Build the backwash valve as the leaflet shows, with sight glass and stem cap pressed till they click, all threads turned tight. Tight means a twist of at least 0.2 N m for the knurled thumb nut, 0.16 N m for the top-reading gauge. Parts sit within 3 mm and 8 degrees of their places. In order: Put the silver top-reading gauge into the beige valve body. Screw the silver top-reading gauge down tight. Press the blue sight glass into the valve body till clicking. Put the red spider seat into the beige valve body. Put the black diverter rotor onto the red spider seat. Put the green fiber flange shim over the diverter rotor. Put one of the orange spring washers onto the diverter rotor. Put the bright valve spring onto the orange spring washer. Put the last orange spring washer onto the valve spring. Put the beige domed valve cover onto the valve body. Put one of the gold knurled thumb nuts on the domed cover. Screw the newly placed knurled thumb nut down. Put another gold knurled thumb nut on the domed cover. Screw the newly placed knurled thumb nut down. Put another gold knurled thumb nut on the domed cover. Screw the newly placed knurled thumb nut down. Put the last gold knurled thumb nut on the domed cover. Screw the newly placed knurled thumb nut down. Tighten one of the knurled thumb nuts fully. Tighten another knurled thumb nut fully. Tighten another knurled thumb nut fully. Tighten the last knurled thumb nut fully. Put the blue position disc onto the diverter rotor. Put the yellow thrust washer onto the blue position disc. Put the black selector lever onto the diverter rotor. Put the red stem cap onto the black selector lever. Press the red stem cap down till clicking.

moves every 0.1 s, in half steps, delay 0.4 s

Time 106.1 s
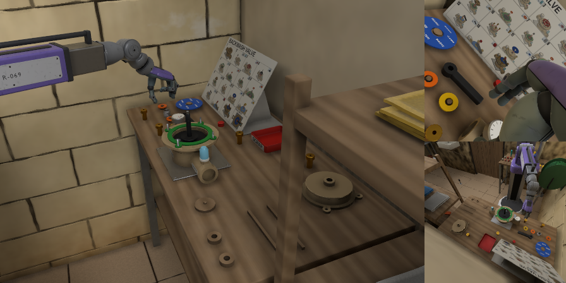C529 R449635580502600501580498560054t515512622i524581623m506581623r492531578l482532570e411584544

R478540620502486501500t501518496i499493500m500491498r500499496l501499497
R477540617502486501500t500499500i500502500m500501500r499500500l500500501
R479538614502486501500t500496501i500503500m500503500l500501501
R481536605502486501500t499489502i501502500m500506501l500501502
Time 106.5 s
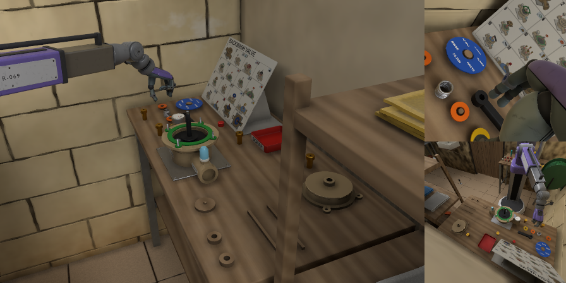C529 R444643604501600500574500568050t515515622i524581623m506579623r492531578l482532570e411591565

R485528586500488500500
R489520559500492500500
R494508532m500501500
R497502512
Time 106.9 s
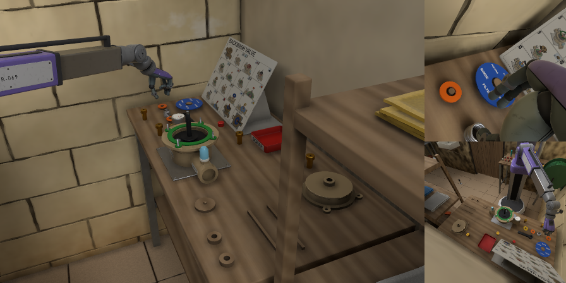C529 R440652628500600500567500575046t515519622i523581623m506578622r491531578l482532570e410598586

hold
hold
hold
R499508497
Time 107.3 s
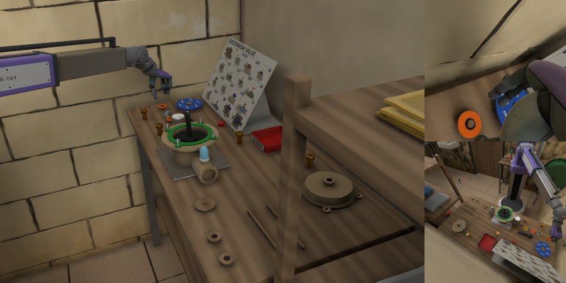C529 R438656640500600499563500578050t515515622i524580623m506580623r491531578l481532570e410601595

R500524496502498501500
R500544496
R502556496
R501550498
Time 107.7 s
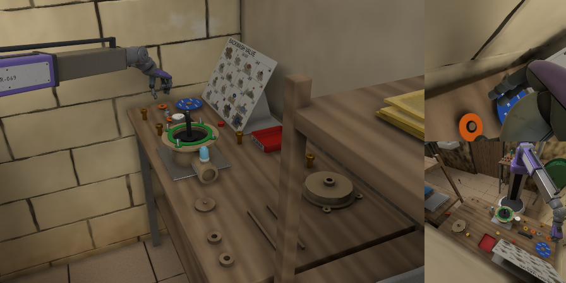C529 R438657640500600500563500578050t515515622i524580623m506580623r491531578l481532570e410602595

R501534498
R499516497
R499504497
hold
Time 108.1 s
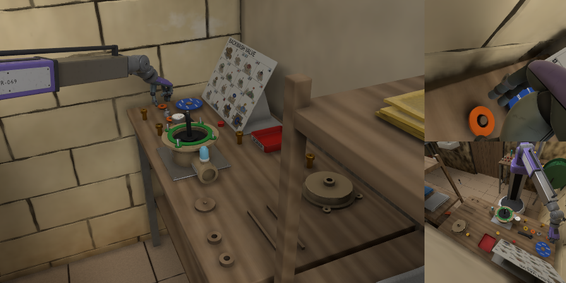C529 R438667640500600500562500578050t515515622i524580623m506580623r491531578l481532570e411611594

hold
Rt500503500i500501500m500497500
Rt500505500i500499500m500495500
hold
Ri500499500m500495500
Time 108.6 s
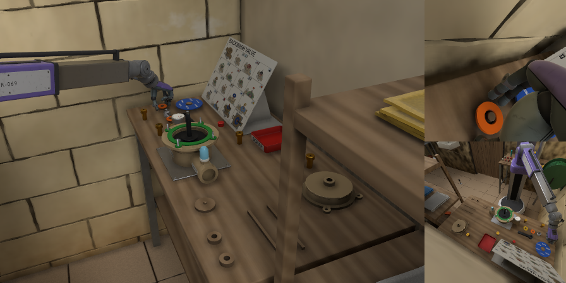C529 R438670640500600500562500578050t515515622i524580623m506580623r491531578l481532570e411613594

Rm500495500
Rm500495500
Rt500503500m500495500
Rt500504500m500495500
Rt500500499m501500500
